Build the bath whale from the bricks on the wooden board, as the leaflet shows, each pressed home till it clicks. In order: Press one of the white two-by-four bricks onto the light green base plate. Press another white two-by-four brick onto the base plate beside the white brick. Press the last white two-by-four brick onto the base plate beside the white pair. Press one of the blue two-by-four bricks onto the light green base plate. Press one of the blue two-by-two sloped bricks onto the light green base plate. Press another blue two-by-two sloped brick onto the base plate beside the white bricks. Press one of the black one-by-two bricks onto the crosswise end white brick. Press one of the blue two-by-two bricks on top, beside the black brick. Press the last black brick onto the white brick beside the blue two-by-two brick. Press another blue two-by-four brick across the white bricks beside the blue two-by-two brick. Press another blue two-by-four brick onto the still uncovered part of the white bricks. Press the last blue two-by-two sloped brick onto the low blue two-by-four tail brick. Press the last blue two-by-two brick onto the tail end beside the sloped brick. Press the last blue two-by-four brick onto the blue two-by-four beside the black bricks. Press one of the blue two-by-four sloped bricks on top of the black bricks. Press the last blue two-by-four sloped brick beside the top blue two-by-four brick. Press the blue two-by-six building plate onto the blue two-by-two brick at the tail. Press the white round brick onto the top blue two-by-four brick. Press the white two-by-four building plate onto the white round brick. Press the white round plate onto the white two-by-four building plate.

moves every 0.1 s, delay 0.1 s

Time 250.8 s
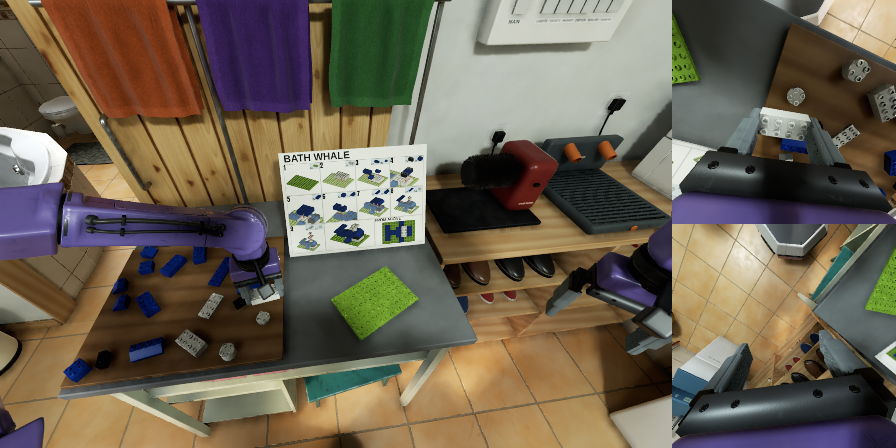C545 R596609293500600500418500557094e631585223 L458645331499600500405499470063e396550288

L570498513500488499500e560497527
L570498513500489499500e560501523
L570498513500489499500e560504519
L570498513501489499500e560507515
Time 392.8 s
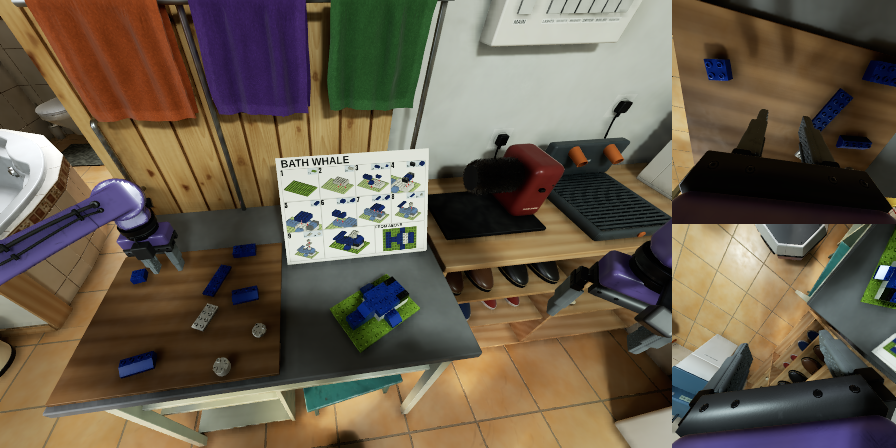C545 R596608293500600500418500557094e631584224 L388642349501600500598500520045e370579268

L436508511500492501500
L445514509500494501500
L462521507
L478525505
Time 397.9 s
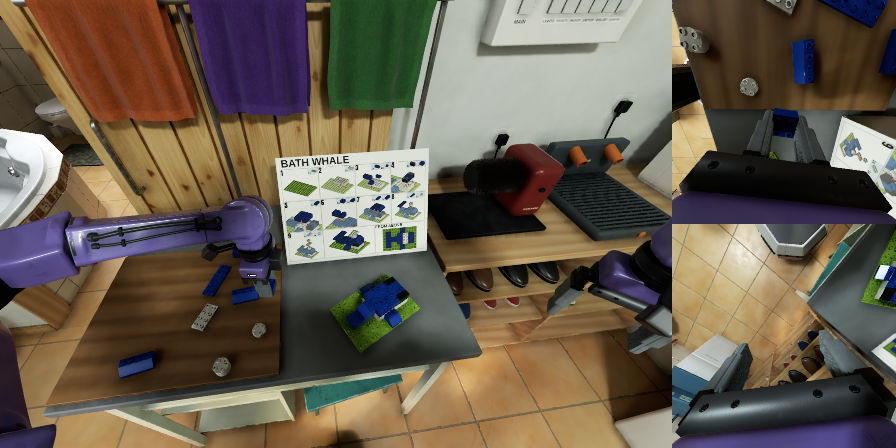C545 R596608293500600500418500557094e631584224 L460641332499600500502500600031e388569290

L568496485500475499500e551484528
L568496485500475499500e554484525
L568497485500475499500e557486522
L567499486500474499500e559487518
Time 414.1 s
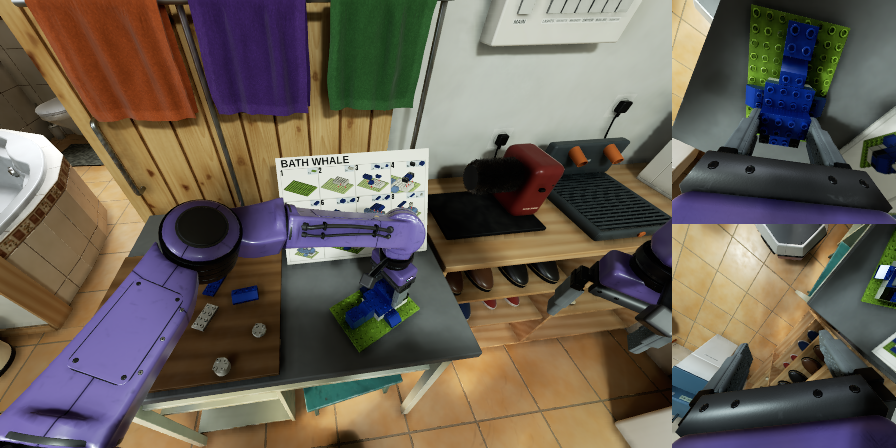C545 R596608293500600500418500557094e631584224 L528651335500600500445500584063e453572306

hold
hold
L500500500500500500500
L500495500
L500487500
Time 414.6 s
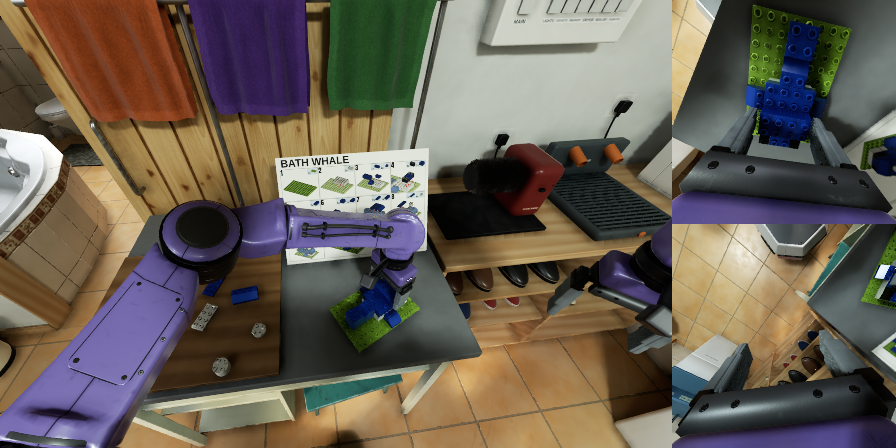C545 R596608293500600500418500557094e631584224 L528651334500600500445500583073e453572306

L497478499500501500500
L491472498500503500500
L479473494500508500500e475483502
L464477490500514500500e459484503
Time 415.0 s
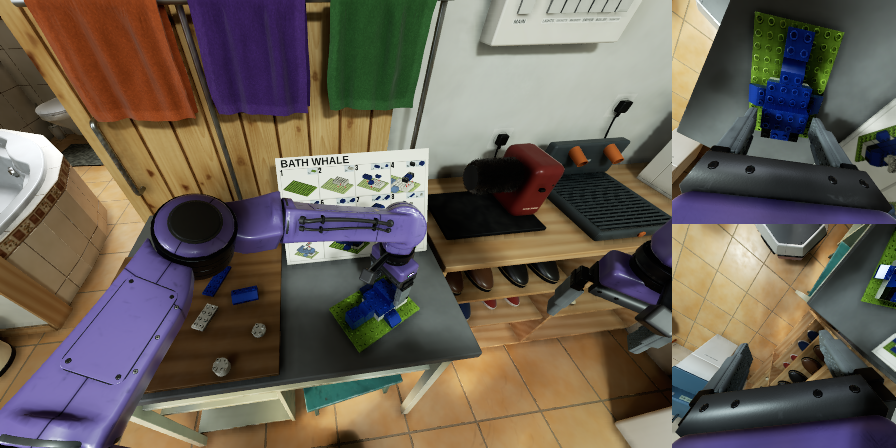C545 R596608293500600500418500557094e630584224 L527646334500600500446500584073e451568306

L450485486500519500504e446488503
L441492484500523500500e438492500
L436497483499525500500e434495496
L434500482499526501500e434500492
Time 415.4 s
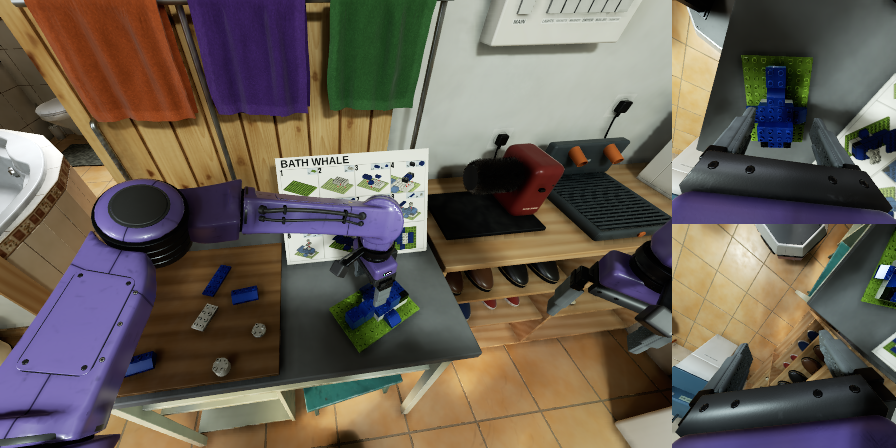C545 R596608293500600500418500557094e631584224 L511640330501600500465500594077e430563306

L434501481499525501500e434503488
L434502481500525501500e434506483
L434501481500526501500e435508478
L434502481499526501500e436510473
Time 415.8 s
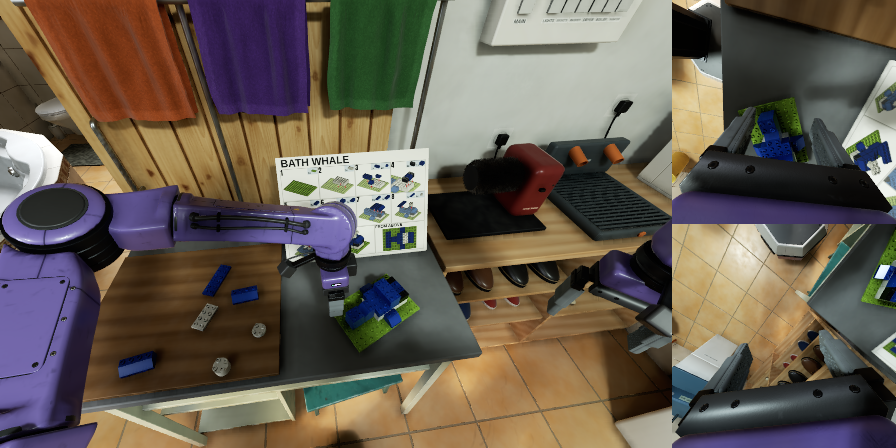C545 R596608293500600500418500557094e630584224 L493640325501600500489500599077e414564303

L434502481499526501500e438512468
L434502481499526501500e439513462
L434502481500526501500e441516456
L434502481500526501500
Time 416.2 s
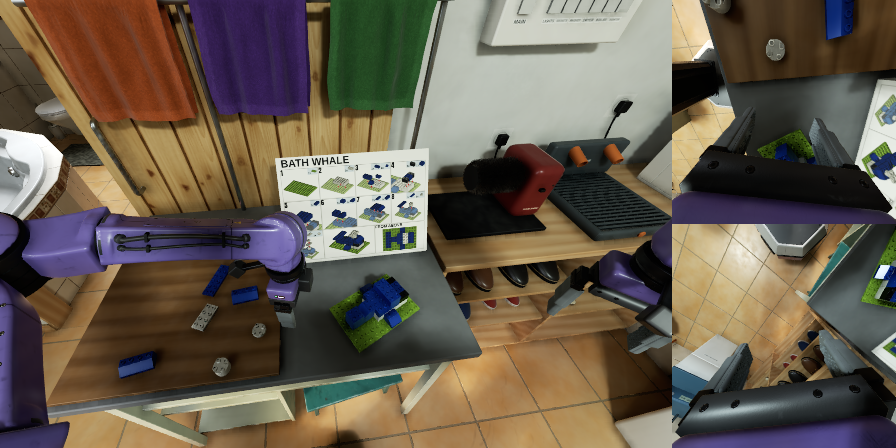C545 R596608293500600500418500557094e631584224 L472640319500600500518500598077e393568294

L434502481499525501500
L434502481499525501500
L434502481499526500500
L434502481500526500500
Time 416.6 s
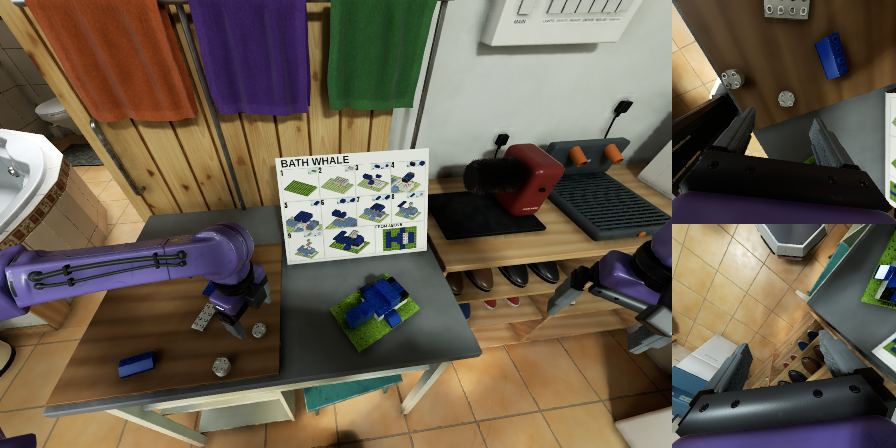C545 R596608293500600500418500557094e631584224 L448640313500600500549500587077e372575271

L434502481500526501500
L434502481500526501500
L434502481499526501500
L434502481499526501500
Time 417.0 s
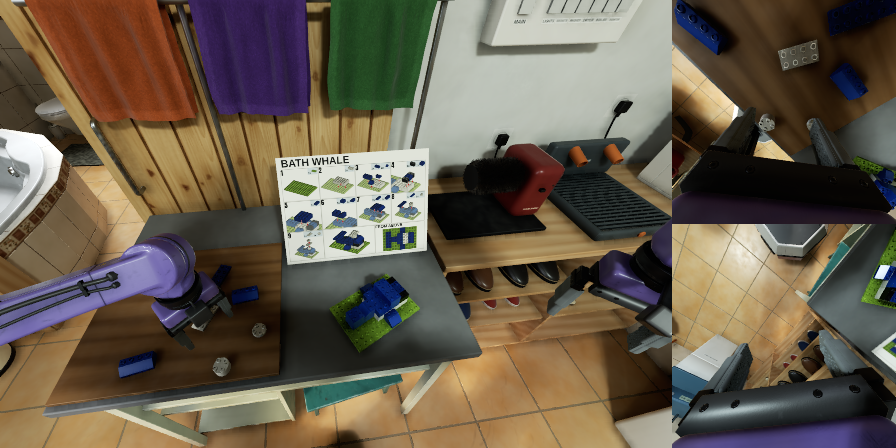C545 R596608293500600500418500557094e631584224 L429641308501600501569499572077e365580254

L434503481499526501500
L434505481500526501500e505520438
L438509482500524501500
L444514484500520501500
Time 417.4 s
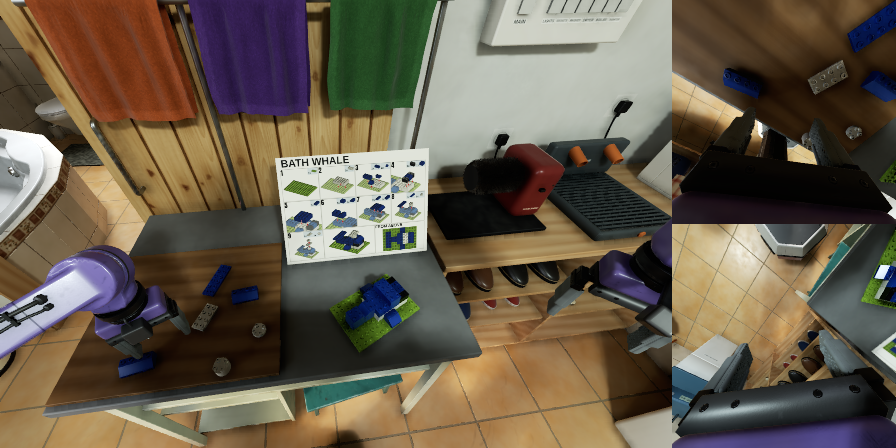C545 R596608293500600500418500557094e631584224 L408641302501600500587499549077e363588231

L456520487499515501500
L472525492499509501500
L485525496499505500500
L494519499
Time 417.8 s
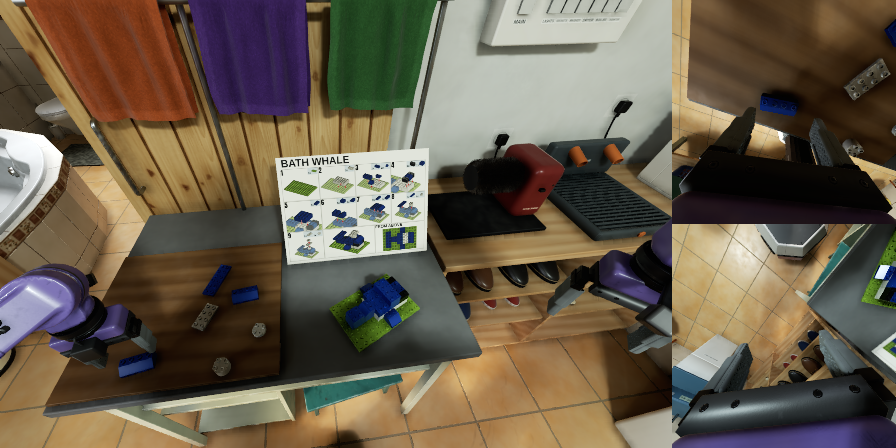C545 R596607293500600500418500557094e631584224 L392647298500600500595500531077e366593218

L498511500
hold
hold
hold
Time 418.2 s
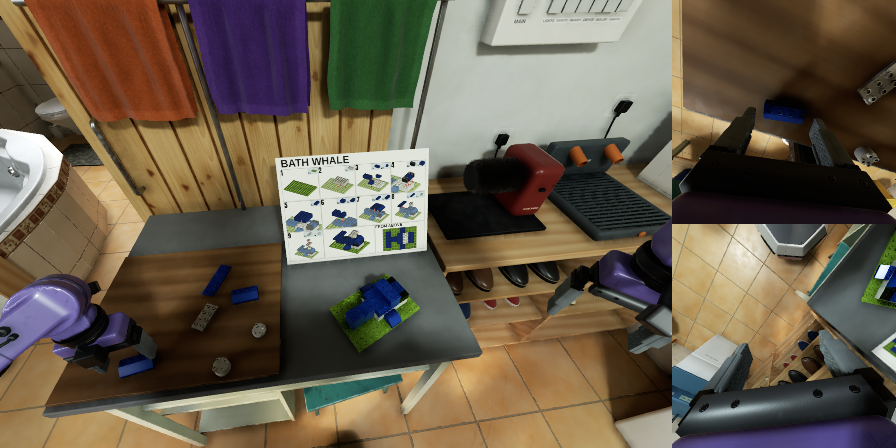C545 R596607293500600500418500557094e631584224 L391652297500600499596500530077e366594218

L501505499
L501510498
L501515498
L500517499
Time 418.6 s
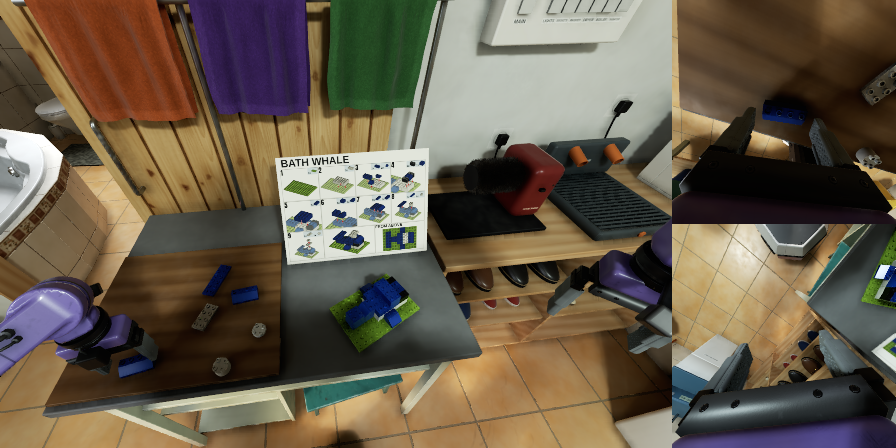C545 R596607293500600500418500557094e631584224 L391654297500600499596500529077e366594217

L500515500
L500512500
L500507500
hold
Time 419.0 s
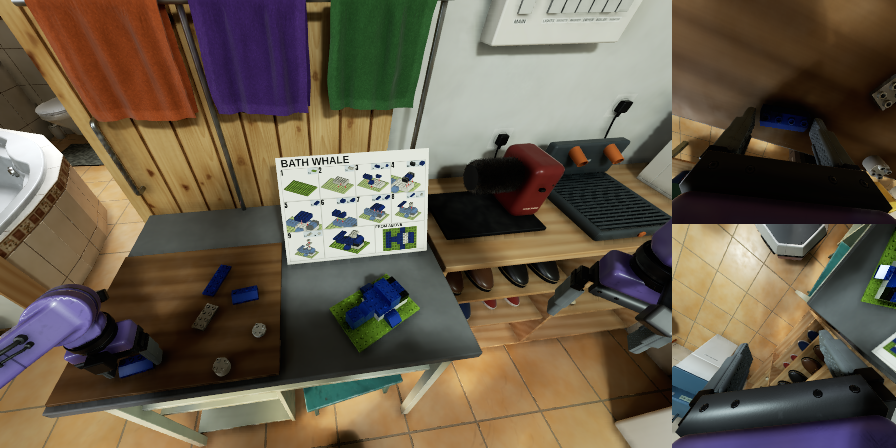C545 R596607293500600500418500557094e631584224 L391659297500600499596500529077e366594218

hold
L500500500500499500460
L500500500500499500460
L500500500500500500460
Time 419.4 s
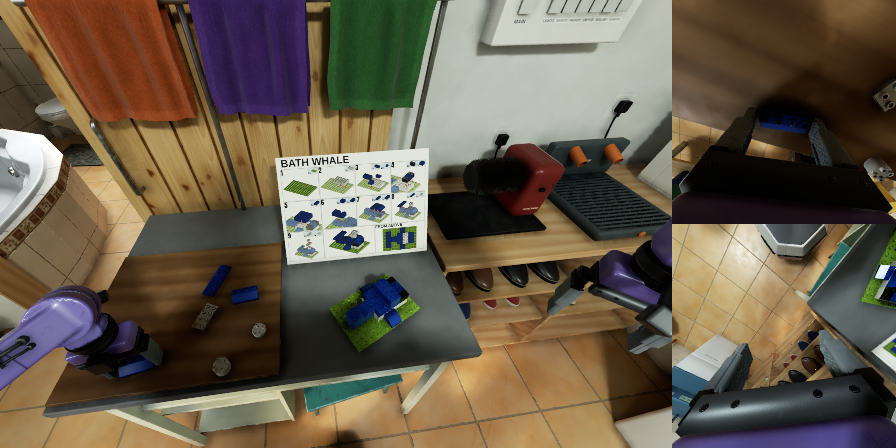C545 R596607293500600500418500557094e631584224 L391659297500600499595500530063e366594218

L500500500500500500490
L500500500500500500490
L500500500500500500490
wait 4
L500491500
L501481500
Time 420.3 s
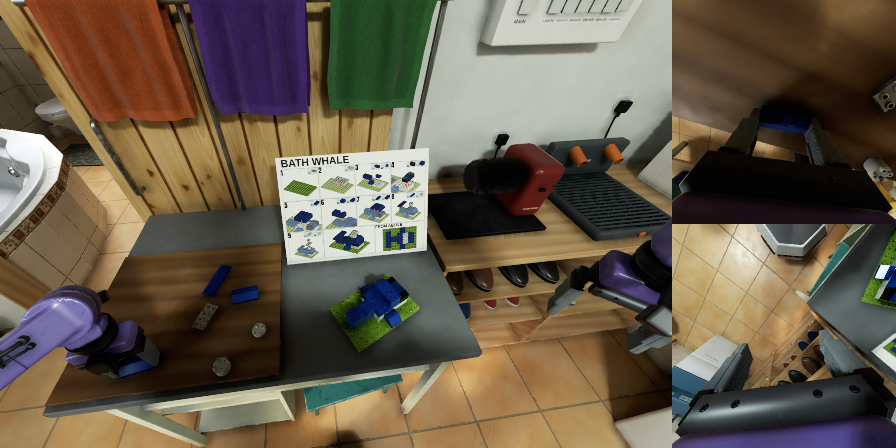C545 R596607293500600500418500557094e631584224 L391658297500600499595500530063e366594218

L505472501500498500500
L512468503500497500500
L527471508500492500500
L542476513500487500500
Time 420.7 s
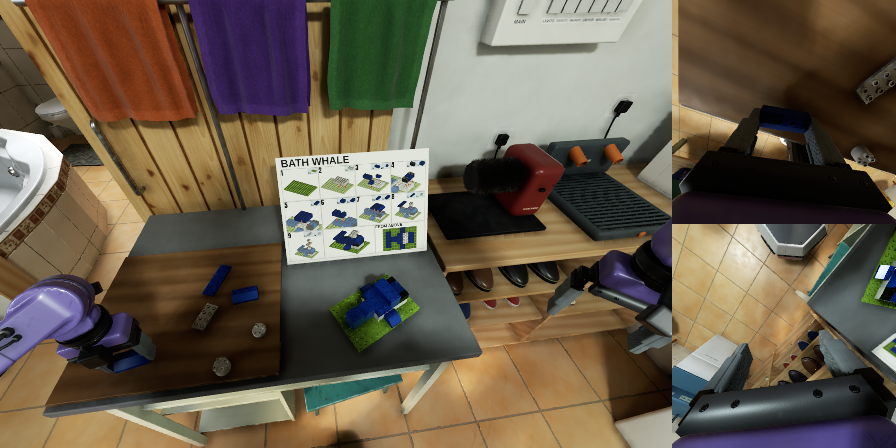C545 R596607293500600500418500557094e631584224 L394649298500600500594500533063e365592219

L555483517500481500500
L563488519500478500500
L566491520500476500500
L567493520500475500500
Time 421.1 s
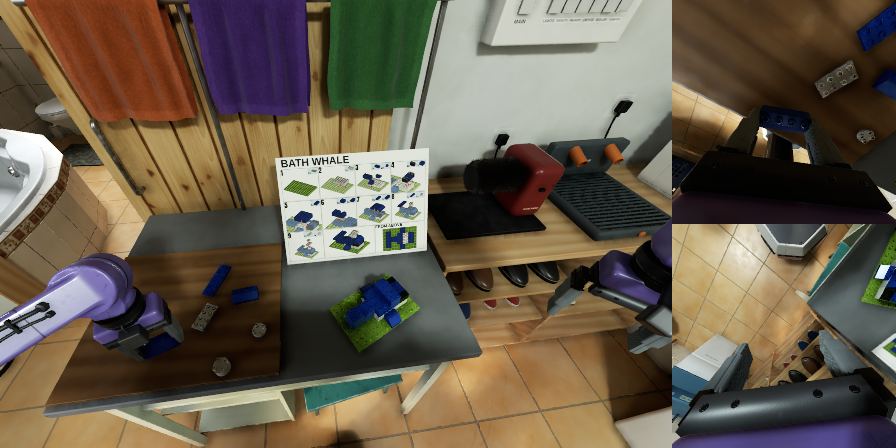C545 R596607293500600500418500557094e631584224 L411644303500600500586500551063e363588231

L568494521500474500500
L568494521500474499500
L568494521500474499500
L568494521501474499500
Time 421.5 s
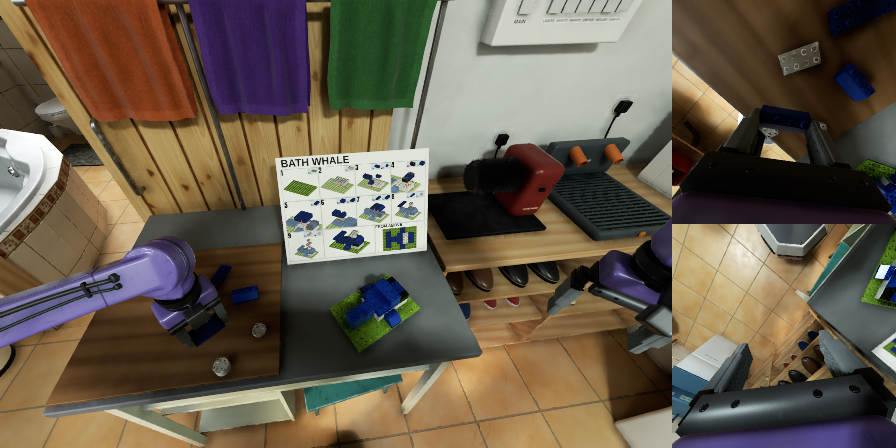C545 R596607293500600500418500557094e631584224 L433642309499600499568501573063e365580256

L568494520501474500500
L568494520501474500500
L567494521501474500500e551478558
L567494521501474499500e554481551
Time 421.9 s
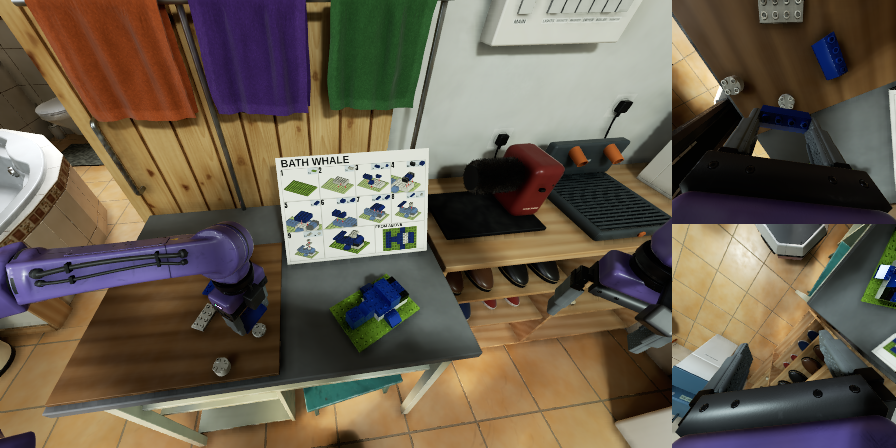C545 R596607293500600500418500557094e631584224 L455641316499600499544501590063e378571280

L568494521500474499500e558484546
L568494521500474499500e561484540
L568494522501474499500e563486534
L568494522501474499500e565488528
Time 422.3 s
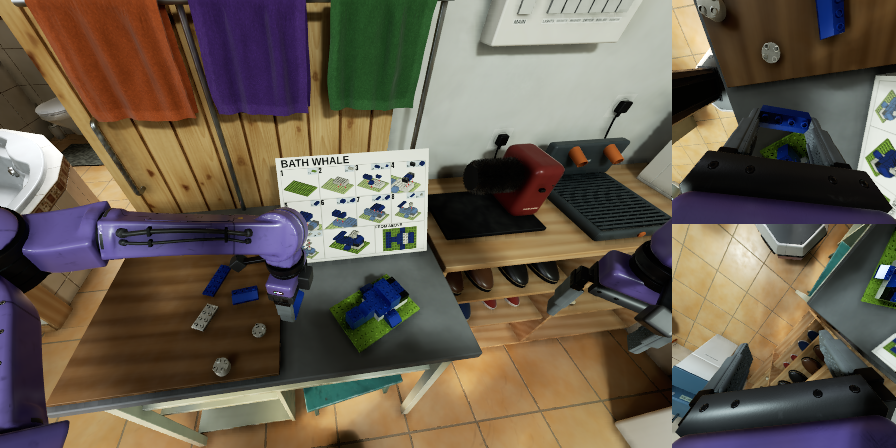C545 R596608293500600500418500557094e631584224 L477639322499600499517501599063e397565296

L568494522501475499500e566490523
L568493522501475499500e568492518
L568493522501474499500e568495513
L568494522501474499500e569498508
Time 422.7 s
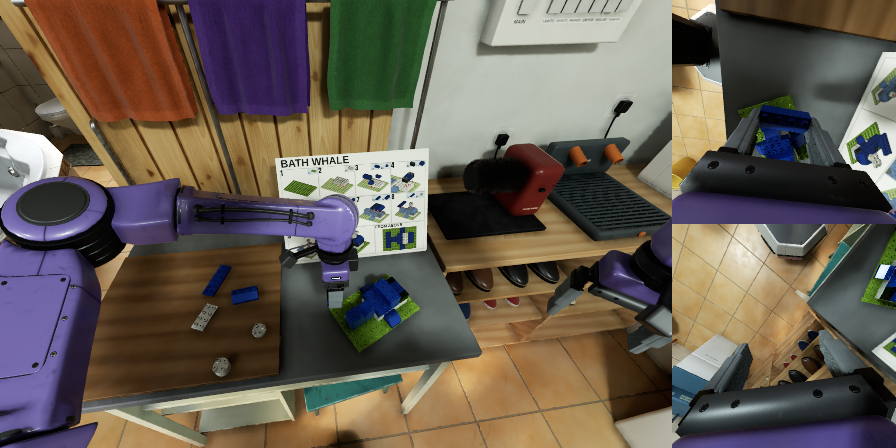C545 R596608293500600500418500557094e631584224 L499637328499600499488501599063e419561304

L568495522501474499500e570502503
L567496522501475500500e571507498
L563500521501477500500
L557505519501480499500
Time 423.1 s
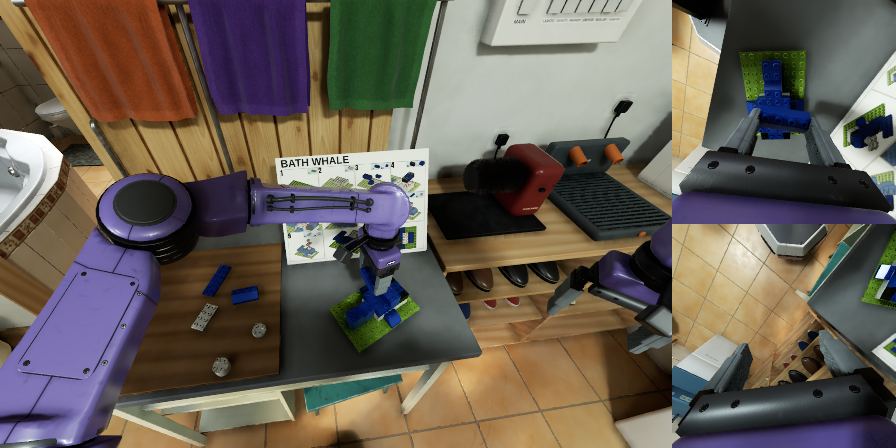C545 R596608293500600500418500557094e631584224 L521636335499600499461501592063e442561306

L543513515501486499500
L528519511501491499500
L513520507
L504516505
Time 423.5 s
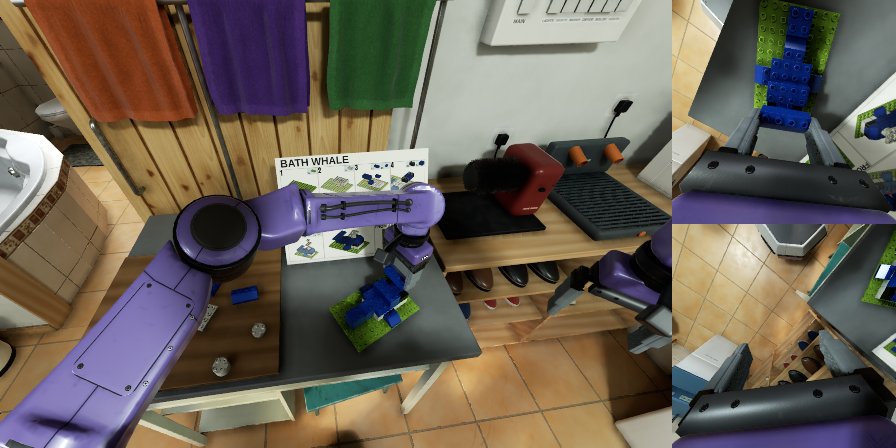C545 R596608293500600500418500557094e630584224 L535640339499600499447501585063e460567303

L500511503
L499507501
L500504500
hold
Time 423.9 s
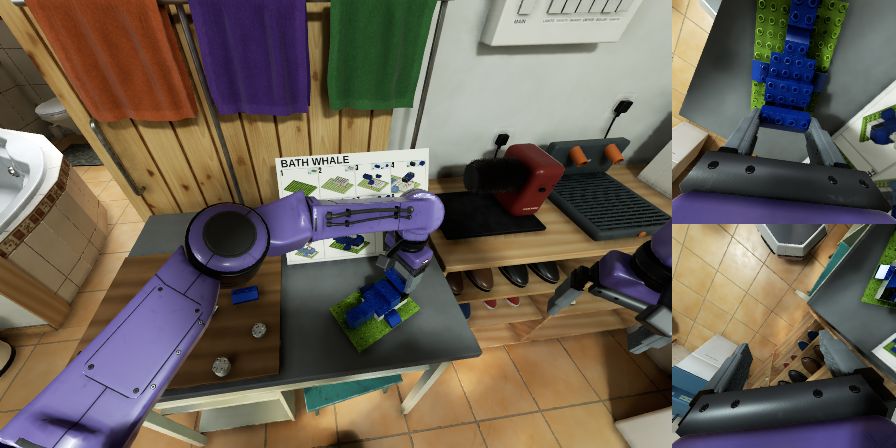C545 R596608293500600500418500557094e631584224 L535644339500600499446500584063e463570302

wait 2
L499502500500499500500
L500505500
L500508500
L500510500
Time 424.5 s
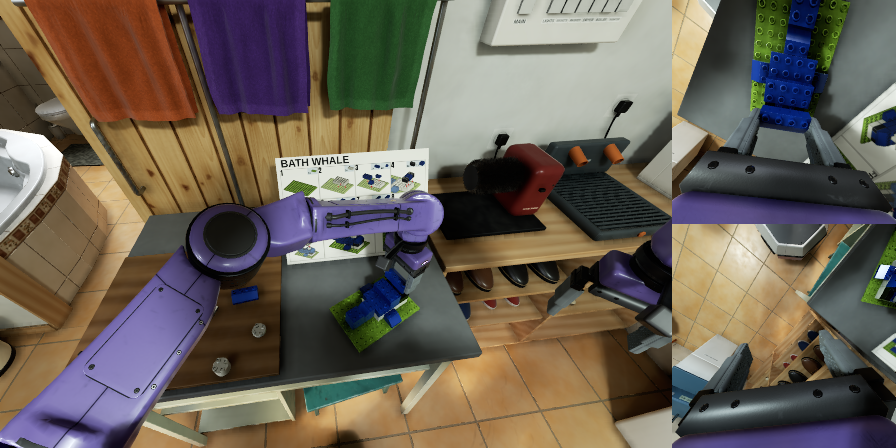C545 R596608293500600500418500557094e631584224 L535645340500600499445500584063e463571303

L499511499e498506501
L498511499e496508502
L498509499
L498508499
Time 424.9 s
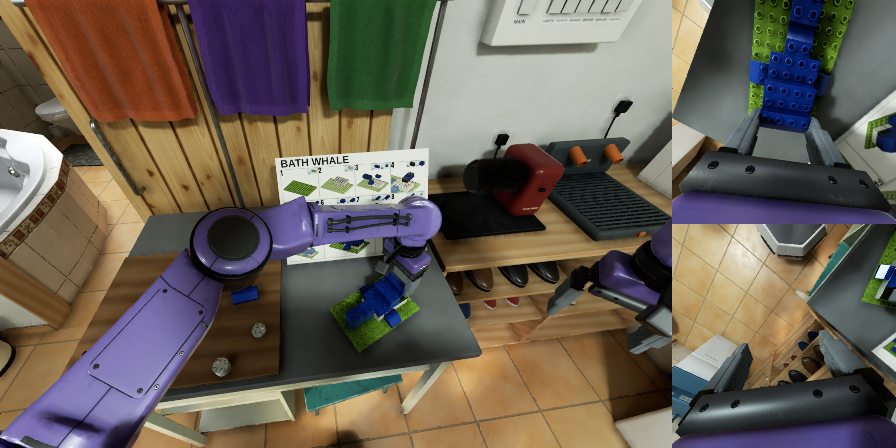C545 R596608293500600500418500557094e630584224 L535649339500600499445500584063e462573303

L499509499
L500511500
L500514500
L500517500500500500500
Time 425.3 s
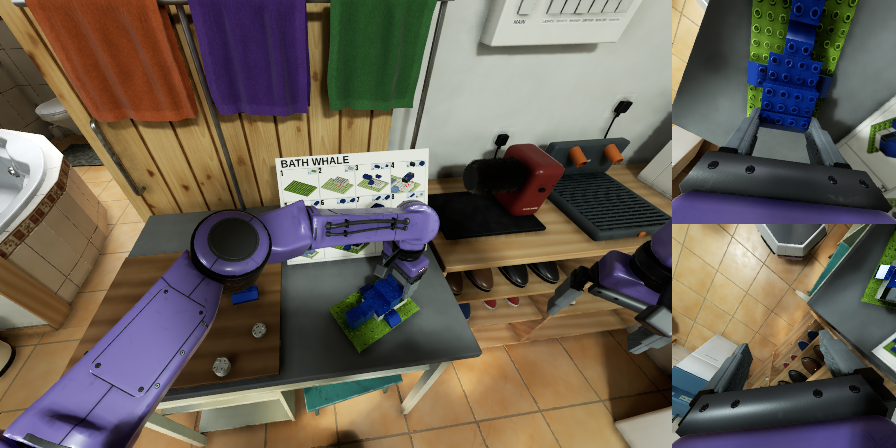C545 R596608293500600500418500557094e631584224 L535650340500600500445500584063e463574304

L500511500
L500502500
L500501500
hold
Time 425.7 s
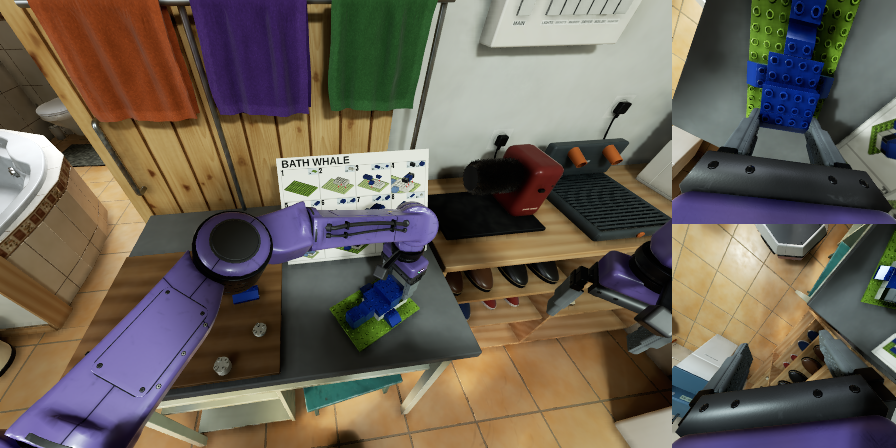C545 R596608293500600500418500557094e631584224 L535651340501600500445500584063e463574304

hold
hold
L500501500500500500510
hold
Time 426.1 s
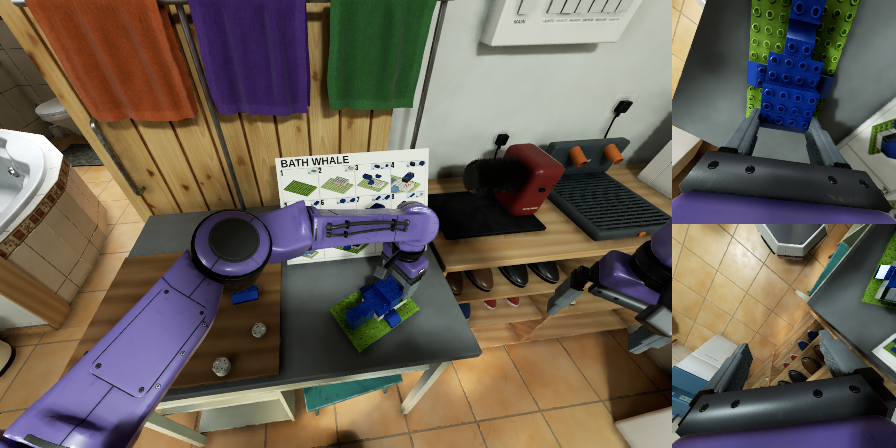C545 R596608293500600500418500557094e631584224 L535651339500600500445500584063e462574303

L500500500
hold
L499494500
L499485500
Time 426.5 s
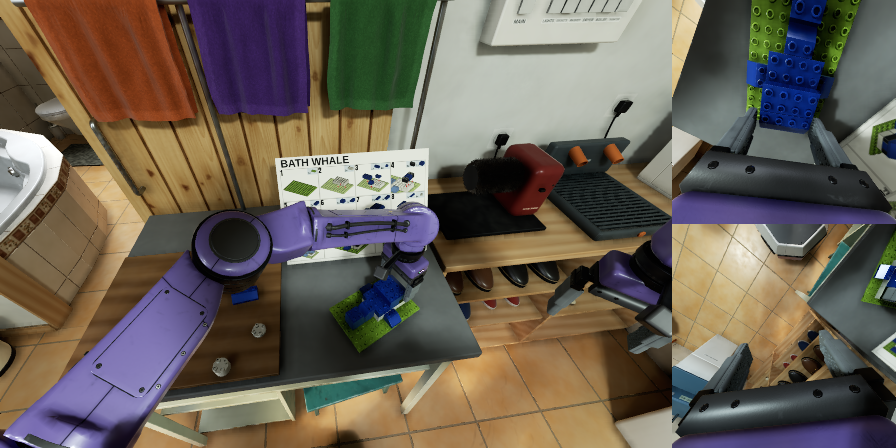C545 R596608293500600500418500557094e630584224 L535651339500600500445500584073e462574303

L495477500500498500500
L488472500500494500500
L473474499500488500500e471477506
L456480499499482500500
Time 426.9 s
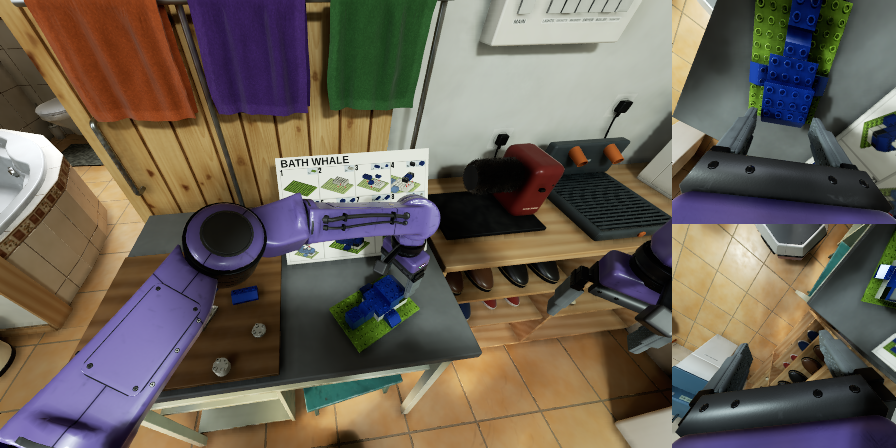C545 R596608293500600500418500557094e630584224 L534645339500600500443500582073e460569303

L441488499499477500504
L431494499499475500500e439473502
L427498498499474501500e437476498
L426501498499474501500e438480494
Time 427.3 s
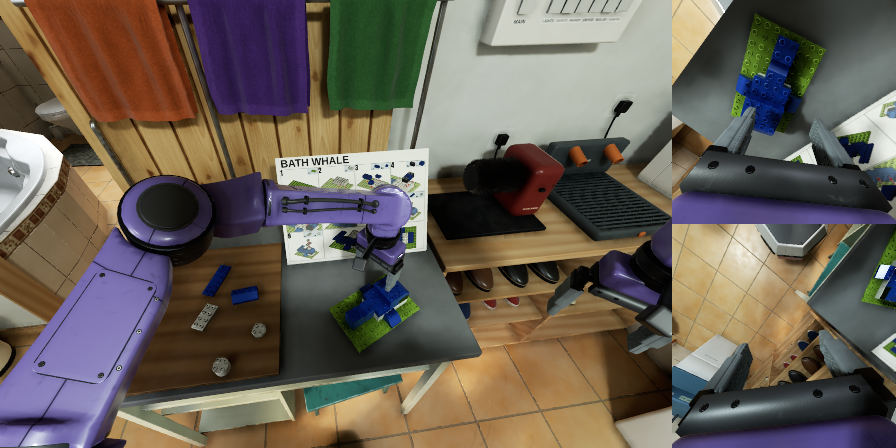C545 R596608293500600500418500557094e631584223 L518640339500600500427500568077e445560305

L426502498499474501500e440482490
L426503498500474500500e441484486
L426502498500474500500e442487483
L426502498500474500500e444490480
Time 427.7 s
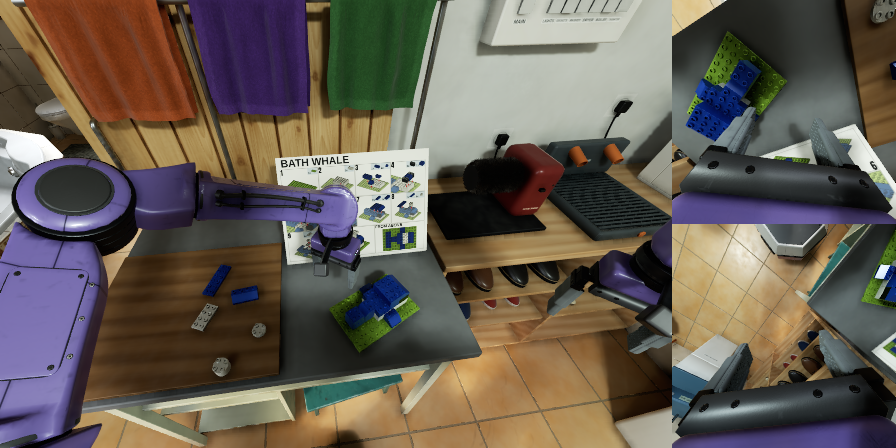C545 R596608293500600500418500557094e630584224 L494640339500600500410500544077e425554303

L426502498499474501500e446493477
L426503498499474501500e448496475
L426503498499474501500e450498472
L426505499499475501500e452501470
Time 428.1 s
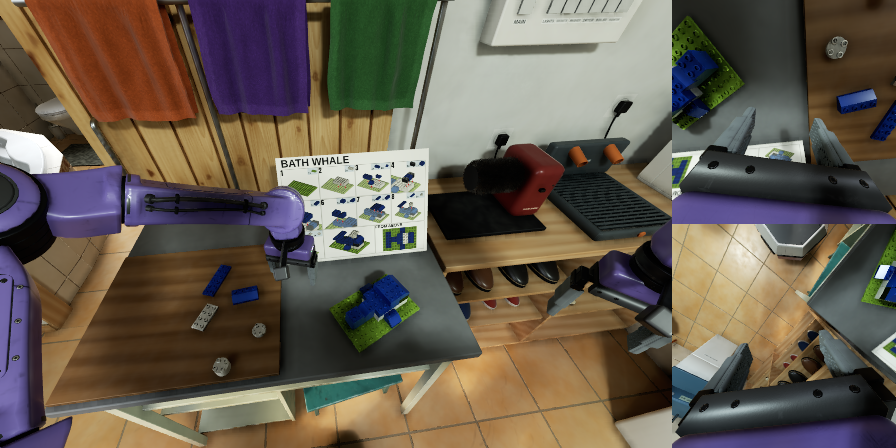C545 R596608293500600500418500557094e631584224 L470641339500600500401500516077e406551296

L429508498499475501500e457504471
L436514498500476501500e464508475
L450520499500480501500
L468527499500486501500
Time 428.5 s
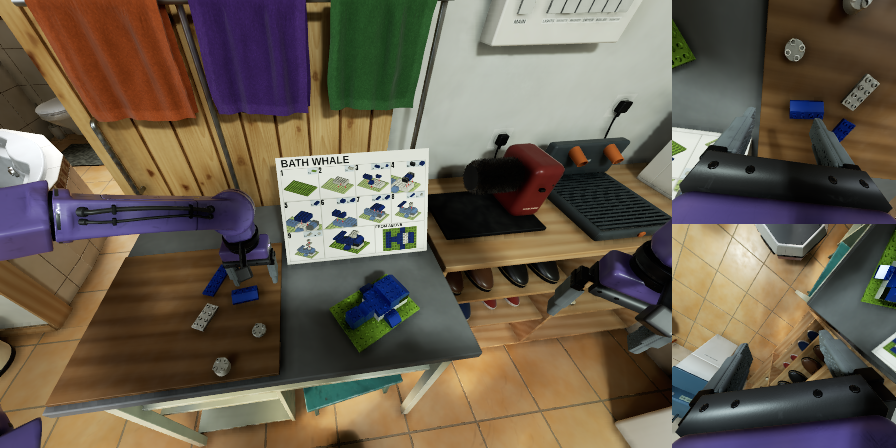C545 R596608293500600500418500557094e631584224 L445643338500600500401500485077e389553285

L483526500
L493520500
L498511500500499500500
hold
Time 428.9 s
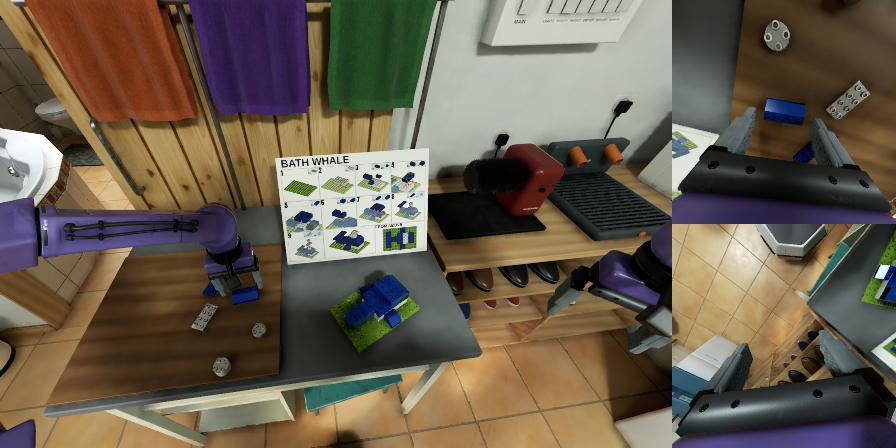C545 R596608293500600500418500557094e631584223 L439651338500600500403500476077e388556285

hold
hold
hold
L500505500
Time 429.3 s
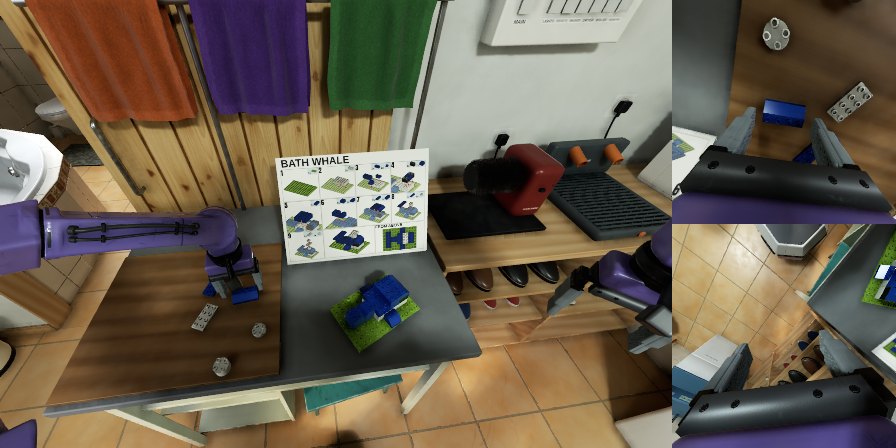C545 R596608293500600500418500557094e631584224 L439652338500600500403500476077e388556286

L499510500
L499515500
L499516500
L500515500
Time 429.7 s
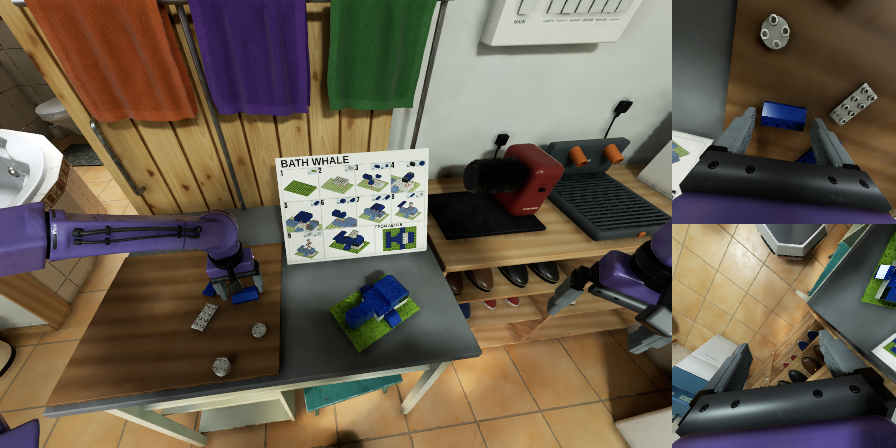C545 R596608293500600500418500557094e631584224 L439655338500600500403500476077e389557286

L500512500
L500507500
hold
hold
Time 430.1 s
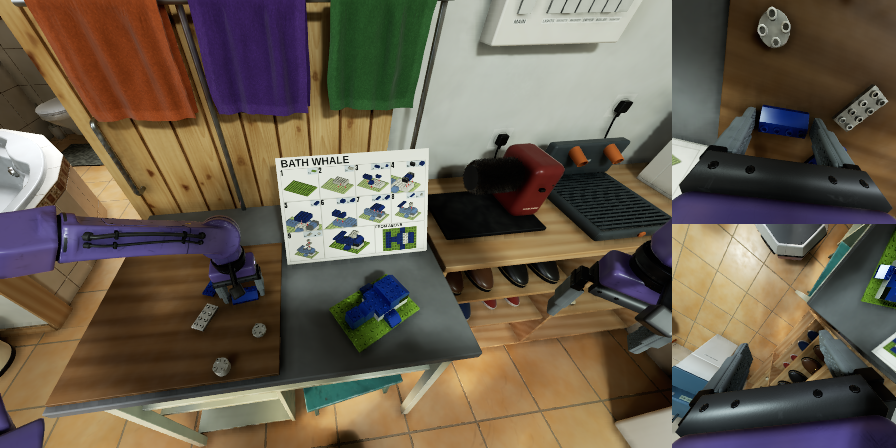C545 R596608293500600500418500557094e631584224 L439659338500600500403500476077e390558288

L500500500500500500460
L500500500500500500460e499502500
L500500500500500500460e499502500
L500500500500500500490e497504499
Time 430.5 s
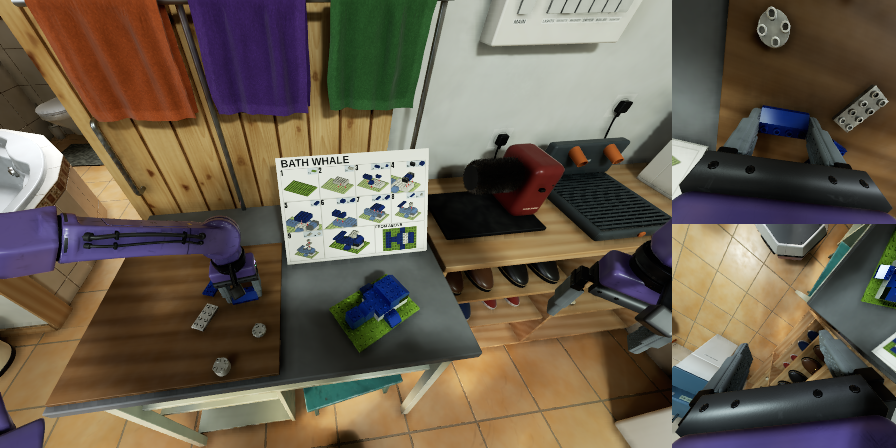C545 R596608293500600500418500557094e631584224 L439659338500600500403500476063e390558288

L500500500500500500490e499502500
L500500500500500500490
hold
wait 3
L500491500
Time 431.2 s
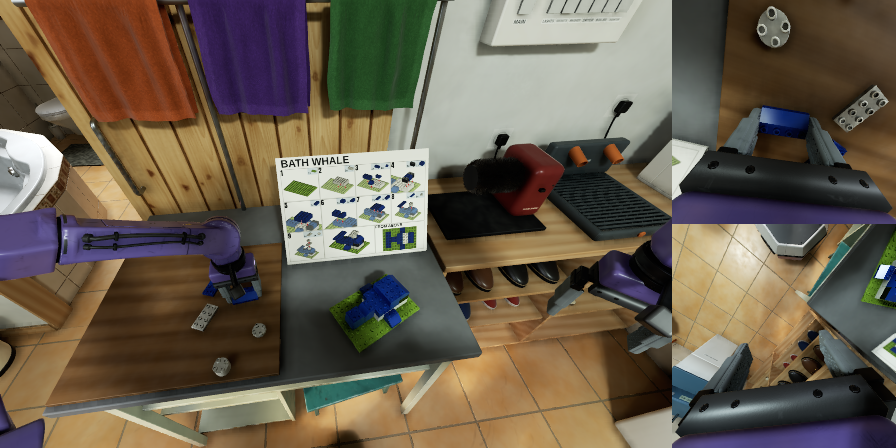C545 R596608293500600500418500557094e631584224 L439659338500600500403500476063e389559288

L501481500500501500500
L506471499500503500500
L513467498500506500500
L528469497500512500500e510487502
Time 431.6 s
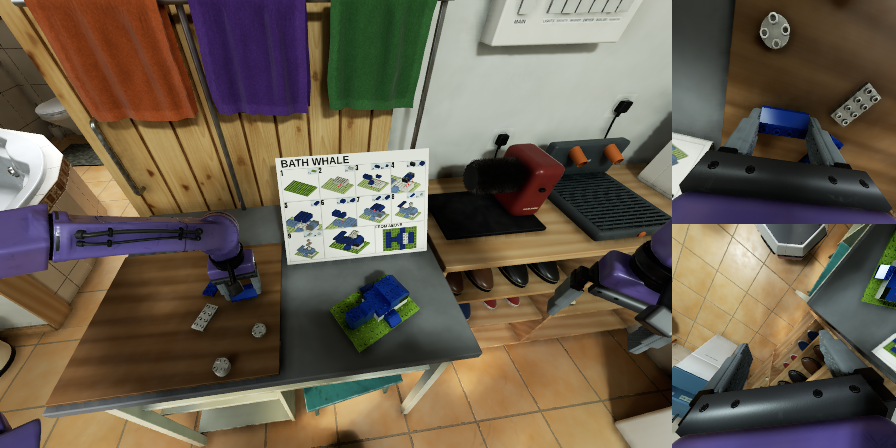C545 R596608293500600500418500557094e631584223 L439654338500600500403500477063e389557286

L541473497500519500500e518489510
L552480496500523500500e526492517
L558485495500525500500e531493520
L560489494500525500500e536495522
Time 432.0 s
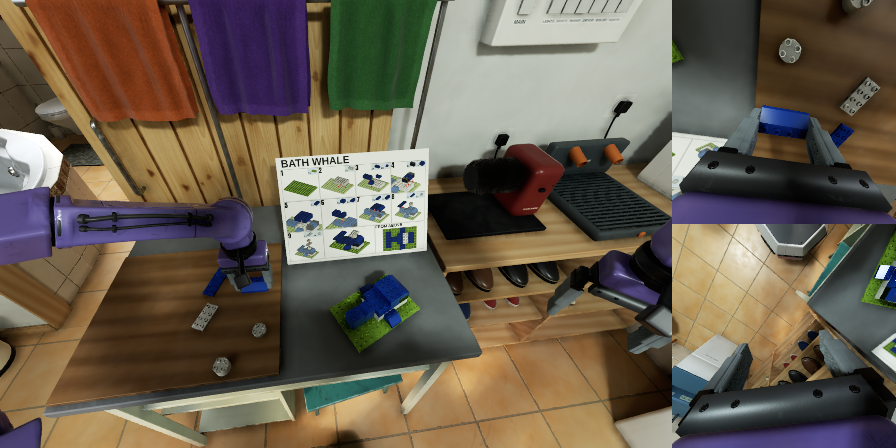C545 R596608293500600500418500557094e631584224 L450645337500600500400500494063e393553288

L561490494500525499500e537497521
L561491494500525499500e538499520
L561491495500526499500e539501519
L560491495500526499500e541502518
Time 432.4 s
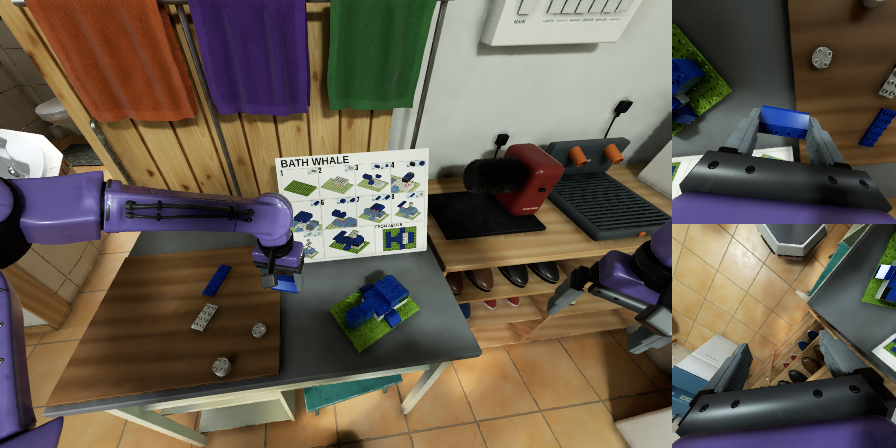C545 R596608293500600500418500557094e631584224 L472641335500600500403500526063e409551297

L560490495500526500500e542503516
L560491494500525500500e543505515
L561491494500525500500e545507513
L561492494500525499500e546508511
